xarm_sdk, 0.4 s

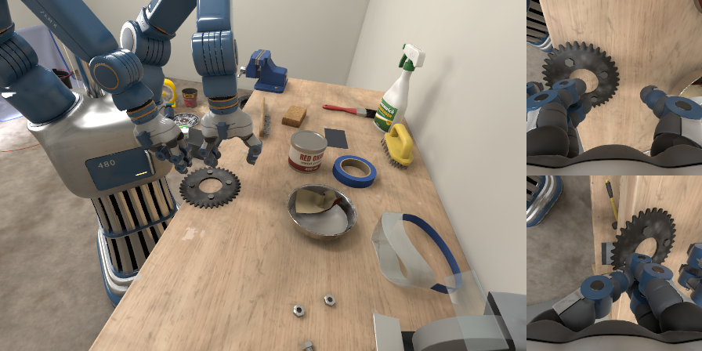R 436 105 56, 27 27 -93, 66 65 38, 0, tips 0 10 106, 12 24 124, -15 24 125. L 523 217 93, 8 10 -99, 64 76 13, 63, tips 0 44 116, 15 -43 118, -15 -42 118. Camera 951 -3 447, -62 45 -65, 54 84 7
right.set_servo_cartesian([435.6, 105.4, 55.7, 157.7, -0.3, 134.8])
right.set_gripper_position(0)
right.move_thumb(0.0, 10.5, 106.0)
right.move_index(12.4, 23.7, 123.8)
right.move_middle(-15.4, 23.8, 124.5)
left.set_servo_cartesian([522.8, 216.8, 92.9, 172.6, 0.1, 140.1])
left.set_gripper_position(471)
left.move_thumb(0.0, 43.8, 116.0)
left.move_index(15.2, -42.5, 117.7)
left.move_middle(-15.4, -42.1, 117.6)

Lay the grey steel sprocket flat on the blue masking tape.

right.set_servo_cartesian([436.0, 105.5, 55.4, 158.0, 0.2, 134.9])
right.move_thumb(0.0, 11.2, 105.3)
right.move_index(12.5, 23.2, 123.6)
right.move_middle(-15.4, 23.1, 124.6)
left.set_servo_cartesian([529.6, 200.8, 75.1, 170.9, -0.1, 135.2])
left.move_thumb(0.0, 44.6, 116.0)
left.move_index(15.2, -42.6, 117.7)
left.move_middle(-15.4, -42.0, 117.5)
